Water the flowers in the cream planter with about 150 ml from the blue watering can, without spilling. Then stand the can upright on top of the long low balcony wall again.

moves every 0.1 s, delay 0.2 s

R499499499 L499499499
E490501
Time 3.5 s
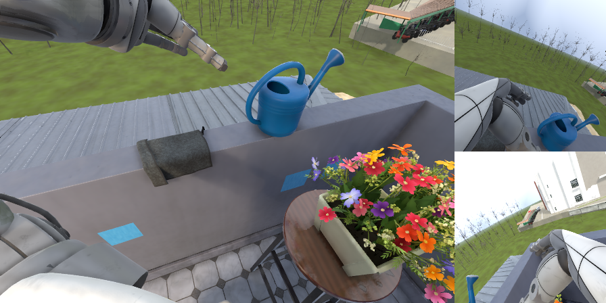C546 R615544305465545582590491543104t509490633i525612635m507613635r489613631e650587208 L491534334572557540550498413104t509510633i525388635m507387635r489387631e384504301 E526546

E466502
E432504
E400506
E380507
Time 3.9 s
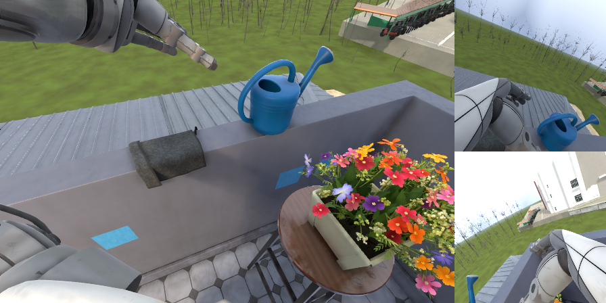C546 R610544313459545580587491549104t509490633i525612635m507613635r489613631e651587218 L484534333569557545556498417104t509510633i525388635m507387635r489387631e379504292 E522546

E378507
E394506
E426504
hold
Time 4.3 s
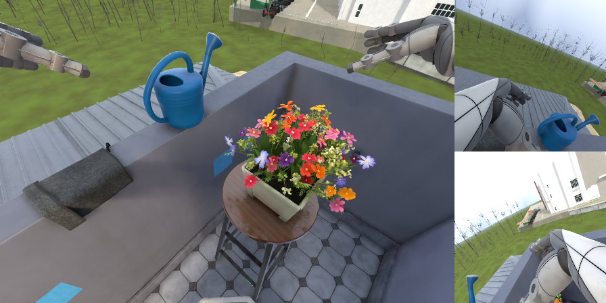C548 R566544350430545556559491580104t509490633i525612635m507613635r489613631e642586280 L443533317544557569585498447104t509510633i525388635m507387635r489387631e363503237 E498547

hold
hold
hold
hold
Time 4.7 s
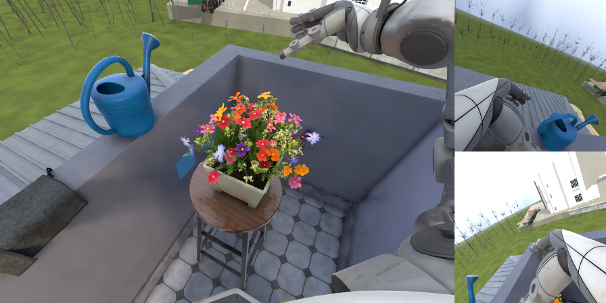C548 R533543362419545537537491593104t509490633i525612635m507613635r489613631e624586314 L422533299526557578595498470104t509510633i525388635m507387635r489387631e366503202 E483548

hold
hold
R500498499 L500498499
R500494499e500495500 L500495499e500495501
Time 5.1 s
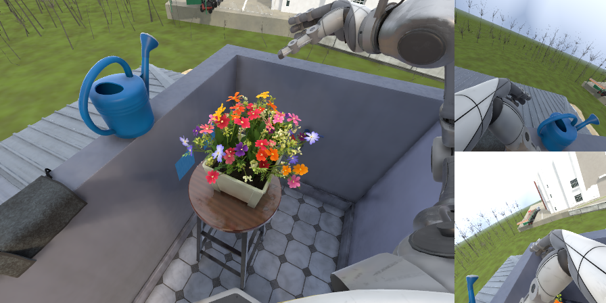C548 R533543362418545537537491593104t509490633i525612635m507613635r489613631e624586314 L422533299525557578595498470104t509510633i525388635m507387635r489387631e366503202 E483548

R500489499e500490500 L500489498e500489501
R500483498e499485500 L500484498e500483500
R500479498e499481500 L500479498e500480500
R500475498e500476501 L500475499e500478500
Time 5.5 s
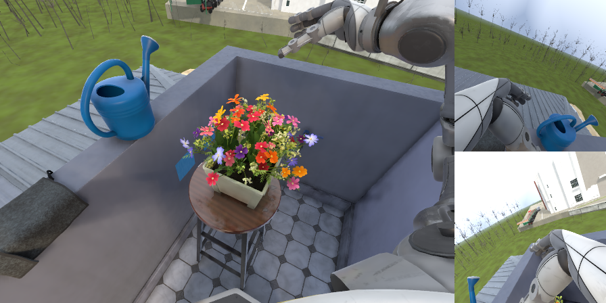C548 R533543362418545536537491593104t509490633i525612635m507613635r489613631e624586314 L422533299525557578595498470104t509510633i525388635m507387635r489387631e366503202 E483548

R500472499e500474503 L500473499e501478500
R500475499e499476502 L500475499e500479500
R500478499e500479501 L500478499e500479501
R500480499e500481499 L500481498e500479501
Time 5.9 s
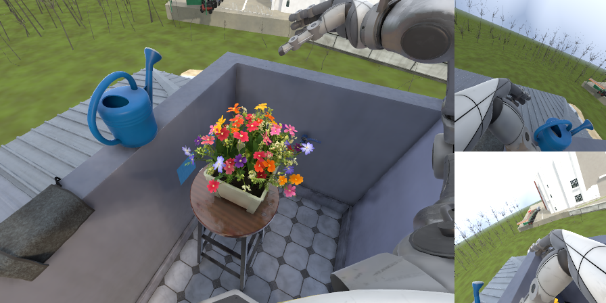C548 R533541362418545536537491593104t509490633i525612635m507613635r489613631e624585315 L422531299525557578595498470104t509510633i525388635m507387635r489387631e366504201 E483548

R500479499e500481500 L500480498e500479501
R500477498e499480500 L500478498e500479500
R500478498e499480500 L500478499e500478501
R500478499e500479500 L500478499e500478501
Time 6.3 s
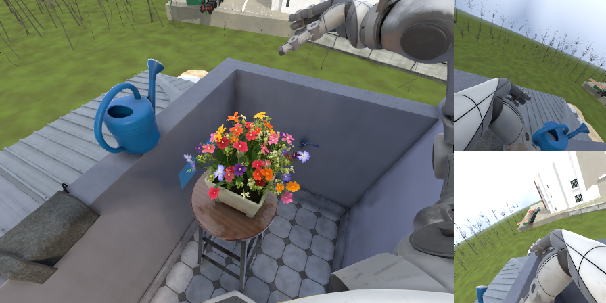C548 R533542362418545536537491593104t509490633i525612635m507613635r489613631e624585315 L422531299525557578595498470104t509510633i525388635m507387635r489387631e366504201 E483548

R500477499e500479500 L500478499e500478500
R500478498e500479500 L500478498e500478500
R500478498e500480500 L500478498e500478501
R500478499e499480500 L500479498e500478501
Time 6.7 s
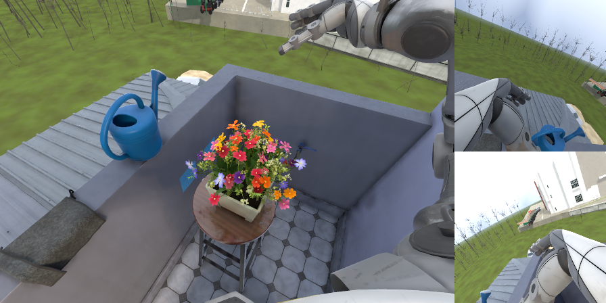C548 R533542362418545536537491593104t509490633i525612635m507613635r489613631e624585315 L422531299525557578595498470104t509510633i525388635m507387635r489387631e366504201 E483548

R500476499e499478501 L500477499e500477501
R500477499e500478500 L500477499e500477501
R500478498e500479500 L500478499e500477500
R500478498e500479500 L500478498e500478500
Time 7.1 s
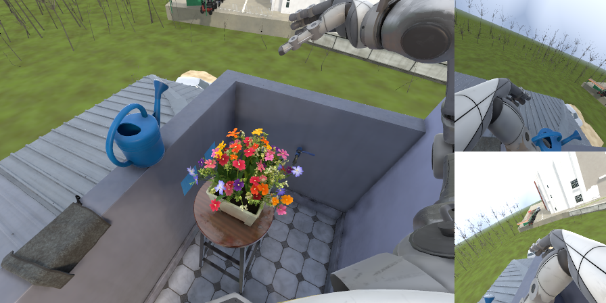C548 R533542362418545536537491593104t509490633i525612635m507613635r489613631e624584315 L422531299525557578595498470104t509510633i525388635m507387635r489387631e366503201 E483548

R500477498e500479500 L500477498e500478500
R500477499e499479500 L500478498e500478501
R500480499e499481499 L500480499e500478501
R500484499e500485498 L500484499e500479501
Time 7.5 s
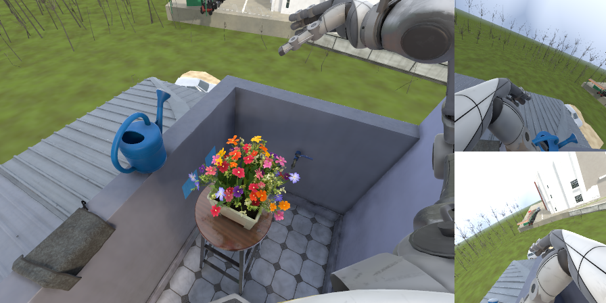C548 R533542362418545536537491593104t509490633i525612635m507613635r489613631e624584315 L422531299525557578595498470104t509510633i525388635m507387635r489387631e366503201 E483548

R500489498e500490498 L500489498e500484501
R500494498 L500494498
hold
hold
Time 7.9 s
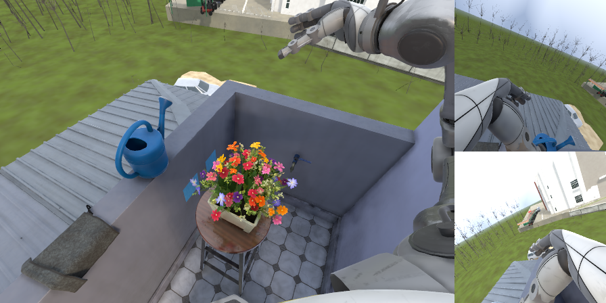C548 R533544362418545537537491593104t509490633i525612635m507613635r489613631e624586314 L422533299525557578595498470104t509510633i525388635m507387635r489387631e366503202 E483548

hold
hold
R497501498499501500500t500501500i500499500m500499500r500499500
R492503499497503501500t501504501i500496501m500496500r500496500
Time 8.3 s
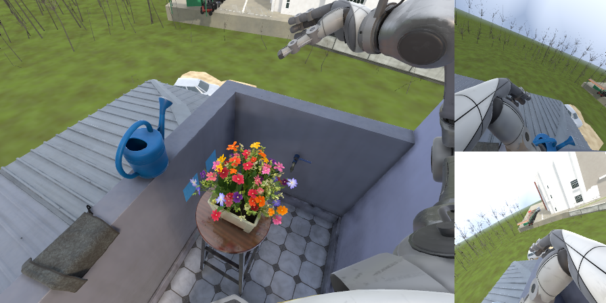C548 R533543362418545536537491593104t509490633i525612635m507613635r489613631e624586314 L422533299525557578595498470104t509510633i525388635m507387635r489387631e366503202 E483548

R484508500495505502500t501507500i500493500m500492500r500492500
R476512501492508503500t501509500i500491500m500490500r500490500
R466517502488511504500t502510500i500490500m500489500r500490500e472479534
R458522503485513504500t502510500i500490500m500490500r500490500e466468539
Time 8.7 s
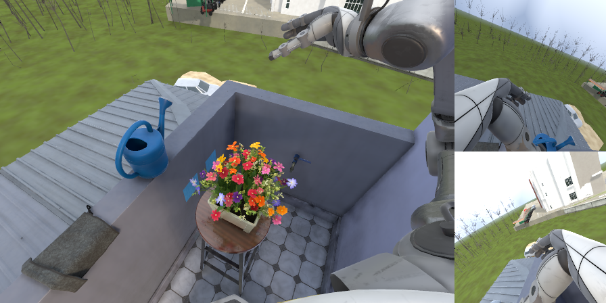C548 R528546363419545538542497591093t510496634i525605636m506606635r489607631e622584318 L422533299525557578596498470104t509510633i525388635m507387635r489387631e365503202 E483548

R452525503483515504500t502510500i500490500m500490500r500490500e461457541
R449527503482516505500t502510500i500490500m500490500r500489500e451457540
R448528503481517505500t502511500i500490500m500489500r500489500e444464538
R449529503481517505500t502511500i500489500m500489500r500489500e439468531
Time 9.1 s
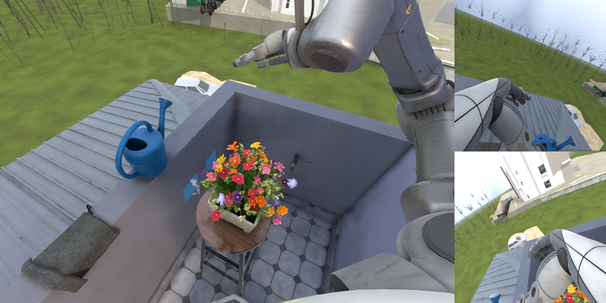C548 R510557365424549543558520579067t512509634i525592636m506593635r489593631e608572333 L422533299525557578596498471104t509510633i525388635m507387635r489387631e366503201 E483548

R449528503481517505500t500504500i500498500m500499500r500495500e440470525
R449529504481517506500t501514498i500492499m500496499r500496500e443472519
R449530504481517506500t500499500i500497500m500497500e445475514 Le501501501
R449528504481517506500t500500501e445475509
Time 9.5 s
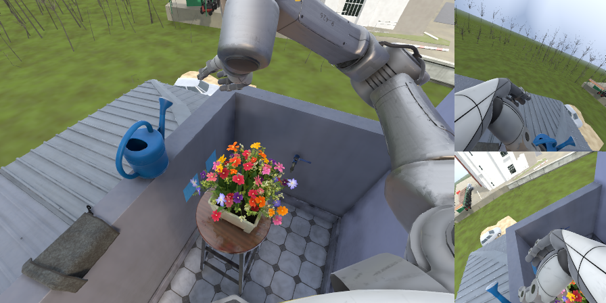C548 R491568366431555547571541557047t513519634i525582636m506583635r489582631e584558346 L422533299525557578596498471104t509510633i525388635m507387635r489387631e366503201 E483548

R449528504481517506500t500506500i500496500m500498500e447477505 Le499501501
R449528505480516506500t500500501i500501500e449482502
R449528505480516507500t500498500e448498500
R451530506481516507500
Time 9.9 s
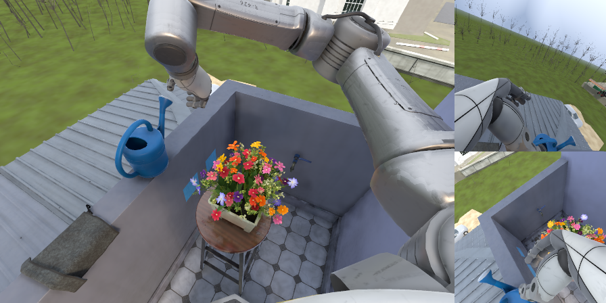C548 R467582369439564548578560519036t515526634i525577635m506580635r489580631e560547350 L422533299525557578596498471104t509510633i525388635m507387635r489387631e366503201 E483548

R452531508483515507500
R454533509485513506500
R459533510489510505500
R465531511492507504500
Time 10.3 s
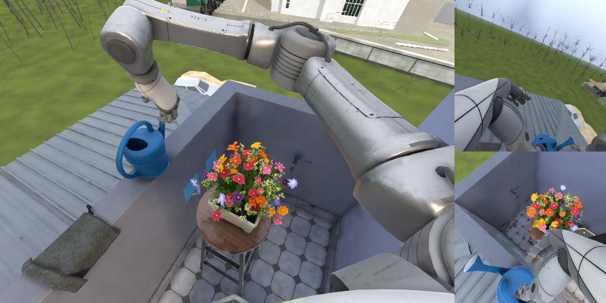C548 R446596372445571544573566485042t514522634i525580636m506579635r489580631e538550349 L422533299525557578596498471104t509510633i525388635m507387635r489387631e367503201 E483548

R474527511495504503500
R482522510497502503500
R489515507
R495509504
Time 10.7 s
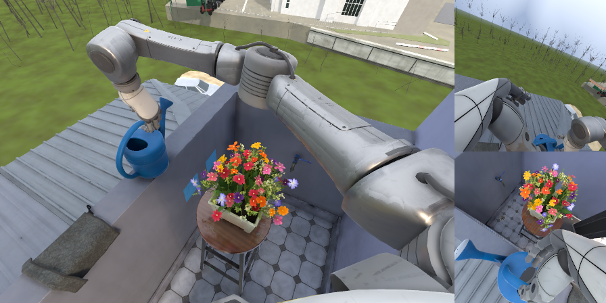C548 R432608377447574541569566470042t514522634i525580636m506579635r489580631e522557344 L422533299525557578596498470104t509510633i525388635m507387635r489387631e367503201 E483548

R499504502
hold
hold
hold
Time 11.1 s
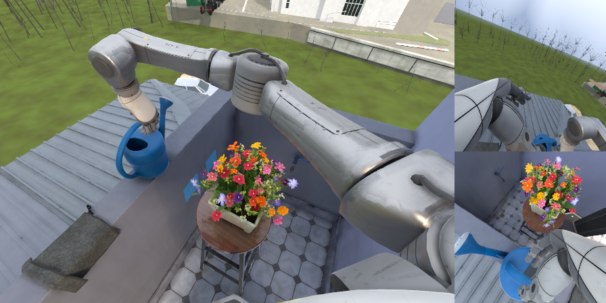C548 R429612379446574541568567470042t514522634i525580636m506579635r489580631e517560342 L422533299525557578595498470104t509510633i525388635m507387635r489387631e367503201 E483548

hold
hold
R503498499
hold
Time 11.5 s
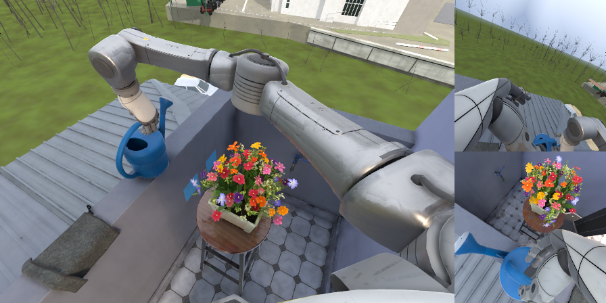C548 R429612379446573541568567470042t514522634i525580636m506579635r489580631e518560343 L422533299526557578595498470104t509510633i525388635m507387635r489387631e367503201 E483548

hold
hold
R500501499
R498504500
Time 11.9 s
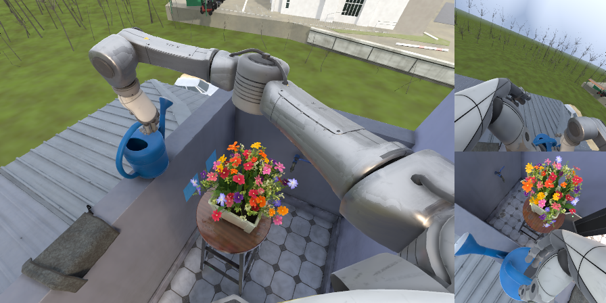C548 R429611379446573541568567470042t514522634i525580636m506579635r489580631e518560343 L422533299525557578595498470104t509510633i525388635m507387635r489387631e367503201 E483548

R494508501500499500500
R491512502t500502500i500498500m500499500r500498500
R488516503t500503500m500500501r500497500
R487519504500499500500t501510499i500494499m500498500r500495500
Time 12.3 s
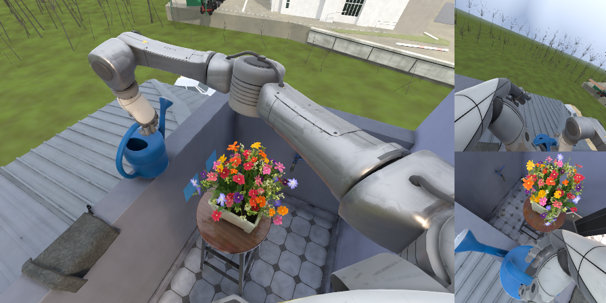C548 R427613379446574540568567470042t514522634i525580636m506579635r489580631e516561342 L422533299525557578595498470104t509510633i525388635m507387635r489387631e367503201 E483548

R488518504t500502500i500497500m500498500r500498500
R490515503t500503500i500495500m500495500r500496500
R493509501t500502500m500495500r500495500
R497505500i500495500m500495500r500495500
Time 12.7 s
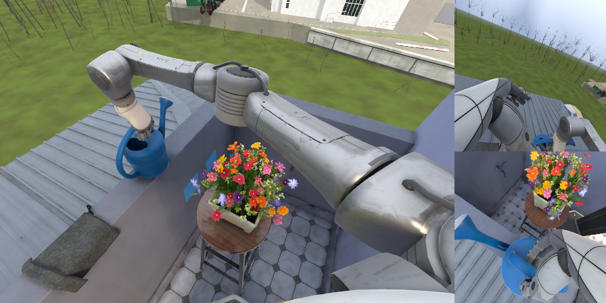C548 R421622381445574539569566471033t515527634i525575635m506577635r489576631e508564338 L422533299525557578596498470104t509510633i525388635m507387635r489387631e367503201 E483548

R500501500501499501500t500503500i500495500m500495500r500495500
Rt500503500i500495500m500495500r500495500
R502499499500500500500i500495500m500495500r500495500
Rt500503500i500495500m500495500r500495500
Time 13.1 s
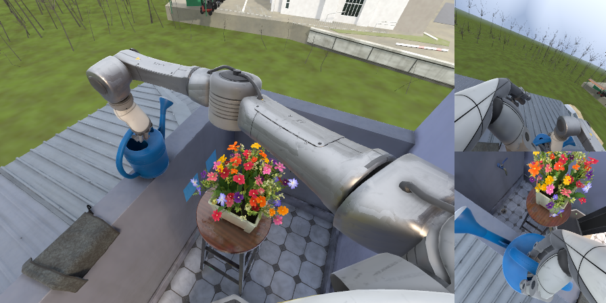C548 R419625382445573540569567472023t515530634i525569635m506570635r489569631e505565336 L423533299525557578595498470104t509510633i525388635m507387635r489387631e367503201 E483548

Rt500503500i500495500m500495500r500495500
Rt501503500i500495500m500495500r500495500
Rt501503500i500495500m500495500r500495500
Rt501504501i500495500m500495500r500495500
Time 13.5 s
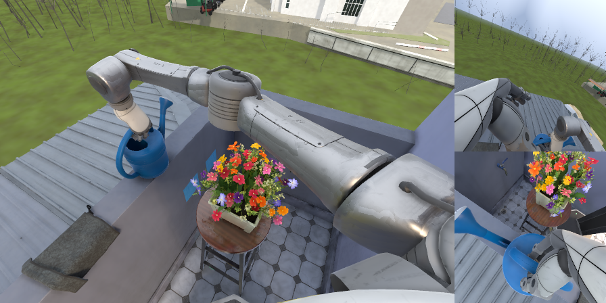C548 R419625382445574539569567471013t516534634i525563636m506564635r489563631e505565335 L422533299525557578595498470104t509510633i525388635m507387635r489387631e367503201 E483548

R502497499i500494500m500495500r500495500
R502496499t501505500i500499500m500495500
R501492499t501506500 L501501499500501500500t501496501i500504501m500504500r500504500
R501487498t501506500 L501504500501503499500t501493501i500507501m500507500r500507500
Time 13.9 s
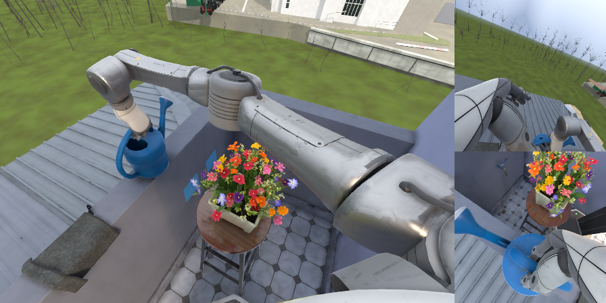C548 R419624382445574539569567471005t516538635i526560637m506558636r489556632e505565335 L423533299525557578595498470104t509510633i525388635m507387635r489387631e367503201 E483548

R503482497t501505500 L499510501501506498500t501491500i500509500m500510500r500510500
R505477495500501500500t501509496i498489496m500497498r500496498 L498517503502509497500t502490500i500509500m500510500r500510500
R508472493500502500500t502520491i497482493m500494497r500494497 L496525505503513496500t502490500i500510500m500511500r500510500
R512467489500504500500t503530484i495475489m499491495r500493497 L495533507504517494500t502490500i500510500m500511500r500510500
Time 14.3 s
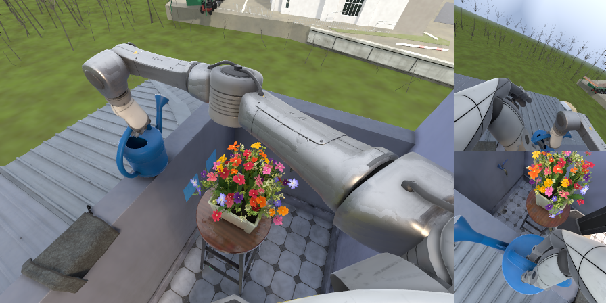C548 R419620381445573540569567471000t517543635i526563637m506555636r489558633e505563336 L422536299531556577593496464088t510501634i525397636m506396635r489396631e365506200 E483548

R516464485500505500500t503529485i495477490 L493539509504520493500t502490500i500510500m500511500r500511500
R519463482500506500500t503527486 L493543510504523492500t502490500i500509500m500510500r500511500
R524465478499508500500t502526487r500493497e519490509 L493546511505524492500t502490500i500510500r500510500
R528467474499510500500t502526487 L493547511505525492500t500497500i500504500m500505500r500505500e499520485
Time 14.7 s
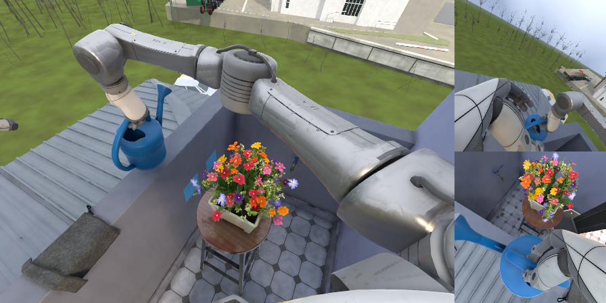C548 R423609378447573543567567468000t518547633i526559636m505552633r489557632e511557339 L421549303551550570583491445065t512490634i525409636m506409635r489408631e357525192 E483548

R526474476499510500500t502526487 L495539509504520493500t500498500i500504500m500504500r500503500e501500498
R520483482499507499500t502526487 L495525506503512495500t500501500m500501500e500496505
R515490487499505499500t502527487 L497516504502508497500t500493499i500507499m500501500e497507507
R512490488500504500500t502527487r500495498 L494513504502506498500t500499500i500501500m500501500e493523503
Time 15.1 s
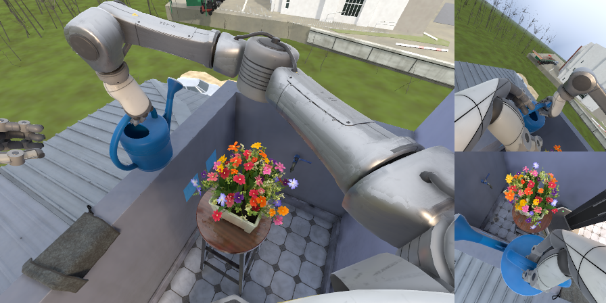C548 R434596368453573550562567459000t518547633i526559636m505551633r489556631e521553344 L419568307579538549557487419048t513482634i525417636m506417635r489417631e356535185 E483548

R511490488500504500500t502527487e505494502 L494514504503506498500t500498500i500501500e492539504
R512490487500505500500t502526487e505490502 L498514503503507497500t500501500i500498500
R516489484499506500500t502526487e507487502 L499519504502510496500
R525486476499509500500t502526487e516482504 L498530507503516495500e501604516
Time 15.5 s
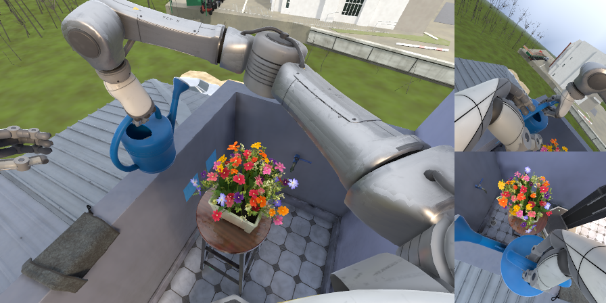C548 R438593364456573552559567456000t518547633i526559636m505551633r489556631e525551345 L416574309584534542548488413044t514480634i525420636m506418635r489418631e354544186 E483548

R534486469499512500500t501526487e521474504 L497539511504520494500i500499500e513618526
R538486464499514500500t501526487r500494497e523472503 L502541512504521493500
R540491463499514500500t501526487 L508540511504519494500e527583536
R539492465499514500500t501526487r500495498e520485502 L517532508504516495500e529566534
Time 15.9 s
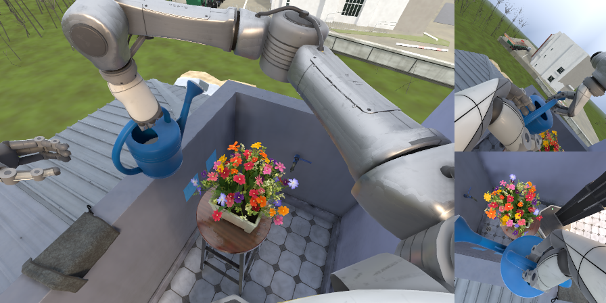C548 R447589356462573557553568449000t518547633i526559636m505551633r489556631e532543347 L415585312593526525529489405045t514480634i525419635m506419635r489418631e354583192 E483548

R536494467498513500500t501526487e518484501 L524525506502512497500e527551529
R532496470498512500500t501526487e514490500 L530519503501507498500
R526496475499510500500t501526488e511497501 L532512501501504499500
R521497480499508500500t501526488e509500501 L530507499
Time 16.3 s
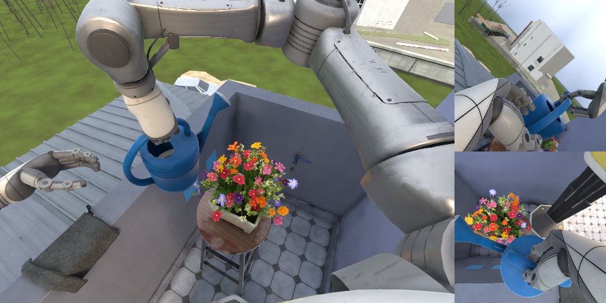C548 R464586340475573564540568439000t518547633i526559636m505551633r489556631e541536348 L422600315599516502503492400045t514480634i525419635m506419635r489418631e365613205 E483548

R516498484499506500500t501526487e507501501 L525504498500500501500
R511498490499504500500t501527487e506501501 L518502498
R507498494t500526487e502500500 L511500499
R504498496t500526487e501500500
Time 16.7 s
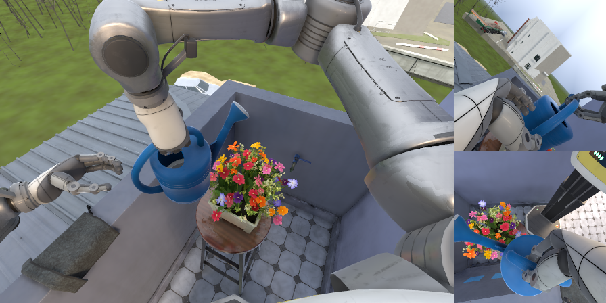C548 R472586333481573566533568434000t518547633i526559636m505551633r489556631e545535348 L433603316599516499500493400045t514480634i525419635m506419635r489418631e369618209 E483548

Rt500526487
Rt500526488
Rt500526488m500494497
Rt500526488
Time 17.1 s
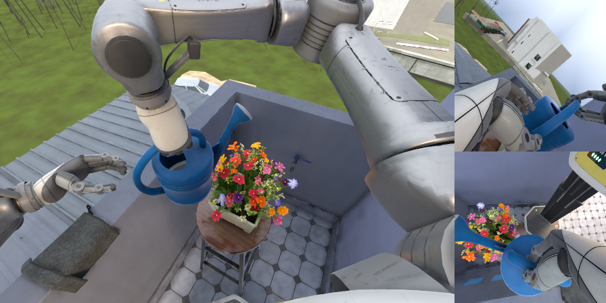C548 R473586333482573566533567434000t518547633i526559636m505551633r489556631e546535348 L435604316599516499501493400045t514480634i525419635m506419635r489418631e369618209 E483548

Rt500526488
Rt500526487 L503498498
R503498498t500526487 L504498498
Rt499526487 L503499498
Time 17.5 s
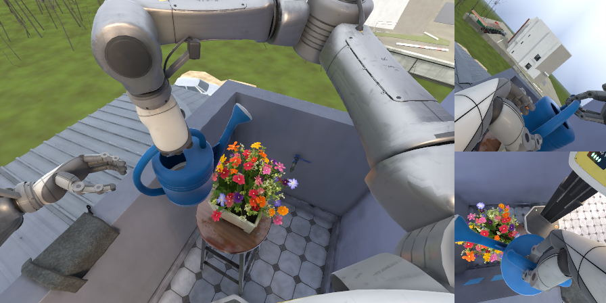C548 R473586333482573565533567434000t518546633i526558635m505550633r489556631e546535348 L435604316599516500501493400045t514480634i525419635m506419635r489418631e369618209 E483548

Rt499526488
Rt499525488
Rt499526487m501494496
R501497498t499526487 L503499499i500501500r500502500
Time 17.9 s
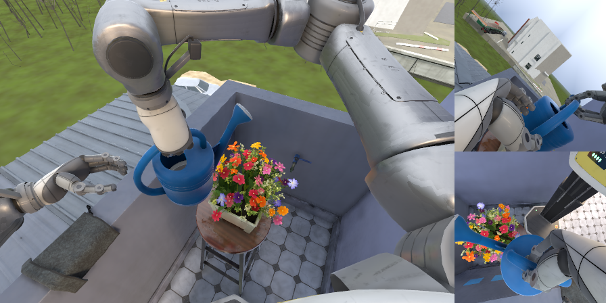C548 R473586332482573565533567434000t518546633i526558635m505550633r489556631e547535348 L435603316599516500501493400045t514480634i525419635m506419635r489418631e369618209 E483548

Rt499526488m500495497 L505500499t500495500i500503500m500502500
Rt499525488i494479490m499497498 L510501498501499500500t500499500i500501500m500501500r500501500
Rt499525488 L516502498501498501500t500497500i500503500m500504500r500504500
Rt499526488m500496498 L521503498501497501500t500493499i500505499m500502499
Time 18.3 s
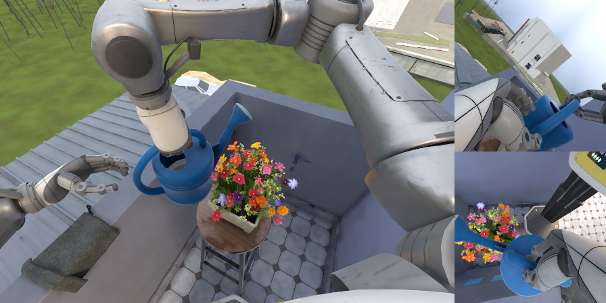C548 R473586332482573565533567434000t518546633i526558635m506550633r489556631e546535348 L436604316599516500501493400041t514478634i525421635m506420635r489419631e369618209 E483548

Rt499525488r500494497 L524504497501498501500t501483497i499510498m500505499
Rt498525488 L524504497501498501500t500501500i500501500m500502500r500502500
Rt498525488 L523503497501498501500t499503501i500502501m500503501r500505500
Rt498525488r500496498 L518503498501498501500t499507502m500503501r500505500
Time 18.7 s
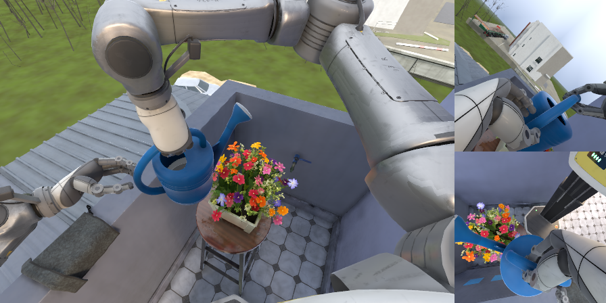C548 R473586332482573566533567434000t518546633i527558635m507550633r489555631e546535348 L445606315598517503504494400025t516467632i524428634m506424634r489423631e370620209 E483548

Rt498525488i494480491 L512502498t499503501i500504500m500504500r500505500
Rt498525488 L507500499501499501500i500505500m500505500r500505500
Rt498525488 Lm500505500r500505500
Rt498525488 Li500504500m500505500r500505500
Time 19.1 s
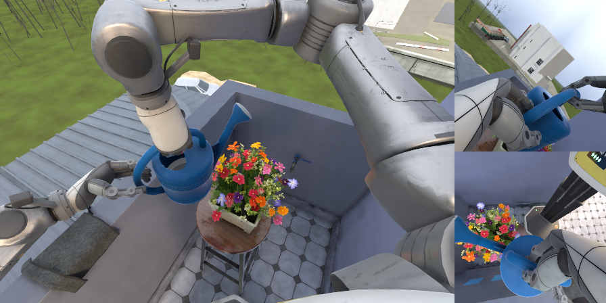C548 R473586332482573565533567434000t518546633i526558635m507550633r489556630e546535348 L451607315598518506506495400030t514475634i525429635m506428635r489429631e371621210 E483548

Rt498525488 Li500505500m500505500r500505500
Rt498525488 Li500505500m500505500r500505500
Rt498525488m499495497 Li500505500m500505500r500505500
R502498498499501501500t498525488 Li500505500m500505500r500505500
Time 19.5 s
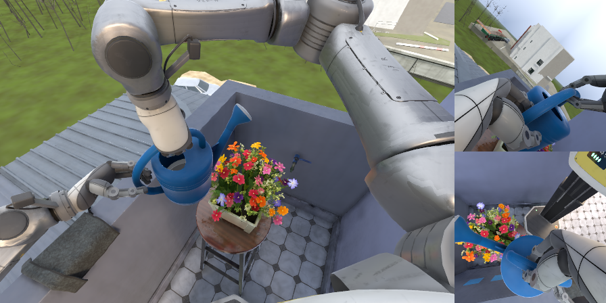C548 R473586332482573565533567434000t518547632i525558635m507550633r488555630e546535348 L451607315598519506507496400025t514475634i525434635m506433635r489435631e371621210 E483548

R503498498t498525488r500497499 L501498499499500501500i500505500m500505500r500505500
R503498499498501503500t498525488 L500496499498501503500i500505500m500505500r500505500
R503498500496501505500t497525489 L498493499496502505500i500505500m500505500
R505498501494502508500t497524489 L498490498495502507500t501487498i499505498m500502499r500504500
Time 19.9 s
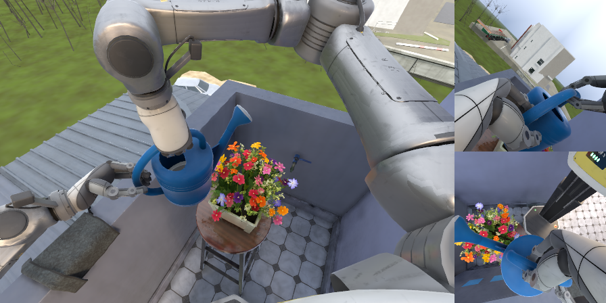C548 R473586332482574565532567433000t518547632i525558635m506550633r488555630e547535348 L451607315598520506507495400018t514475634i525441636m506441636r489442632e371620210 E483548

R507500501493503510500t497525489 L498488499494503510500t503475494i498511495m500504497
R508502501493503512500t497525488 L498486499493503512500t504466488i497516491m500506495
R508503501492502514500t497525488 L498485499492502514500t502475490r500502499
R508504502492501515500t497525489 L499484498492501515500t501478491i495515493m499506498r500504499
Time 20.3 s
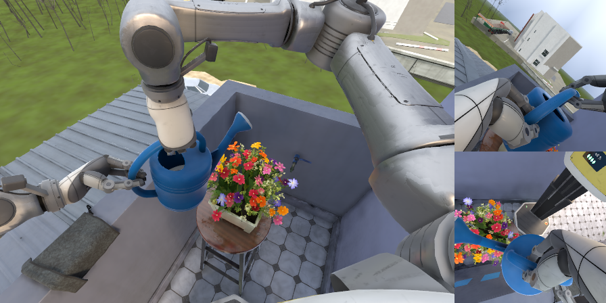C548 R474587333475577559522564426000t518546633i525558635m506550633r488556630e554539349 L449604315595531500504488401000t517460632i524448634m506446633r489446632e362609216 E483548

R509506502492501515500t497524489m499495497r501496498 L501484498492501515500t501479491r500503499
R509507502493500515500t496524489 L502485499493501515500t501480492i493517493m500505499r500506497
R508506501493500514500t496524489m500494497 L503486500494500515500t501480492i495521491m500505499r500507497
R507505501494500512500t496524488m500494496r500498500 L503488500495500513500t501479492i495522490r500505497
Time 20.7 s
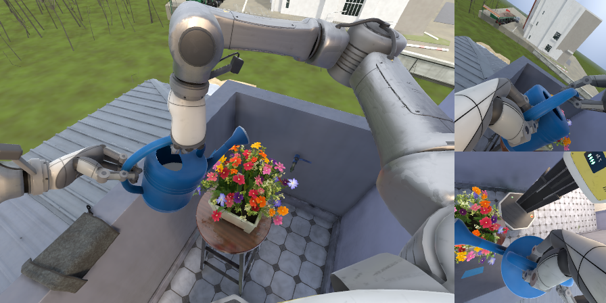C548 R476590334460576551508558419000t518547633i525558635m506550632r489555630e568548349 L448599314587549494507476403000t518456631i524447634m505450632r489447632e353590226 E483548

R506505501496500510500t496524489m500495497 L502490499496501510500t501477491i494523489m500505498r500504498
R505503500497500508500t496524489 L501492499497501507500t502476490
R504502499498500505500t496523489r500496498 L501494499498500505500t502476490i494522489r500503499
Rt496523489m499496498 L501496498t502476490
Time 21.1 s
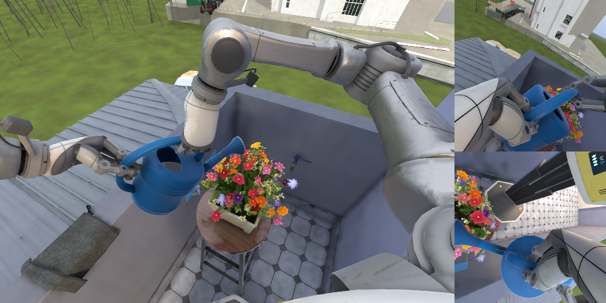C548 R477592334449573546499553415000t518547632i525558635m506549632r489556631e580557347 L449596315578561490511471405000t517458632i525446636m506452632r489448631e351578236 E483548

R502500499499499501500t496523489 Lt502476490i493524488
R502499499t495523489 L500498498501501501500t501476490r500504498
Rt495523489m500495497r500498499 Lt501477490
Rt495523489 Lt501476490i493522489
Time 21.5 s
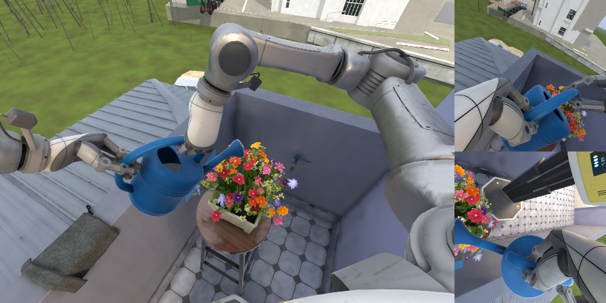C548 R478593334445571544497551414000t518547632i525558635m505549632r489555630e583560346 L449595315576565489512469406000t517458632i526446636m507452632r488448631e351576239 E483548

R505501497499500502500t495523489 L502497497499501501500t501476490
R509504494497500505500t495523489 L506494494497500505500t501476490i493522489
R511507492495500508500t495523489m500496497 L509493491496500508500t501476490i493524488
R511508491494500510500t495523489 L510492490495501509500t501477490
